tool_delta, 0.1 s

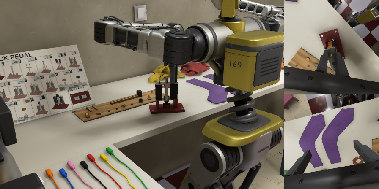R 383 295 1378, 0 100 0, -82 0 -57, 110. L 125 388 1188, 0 100 0, -44 0 -90, 18. Base. Camera 1347, -1 36 93, 100 3 0

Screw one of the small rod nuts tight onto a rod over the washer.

L500500491
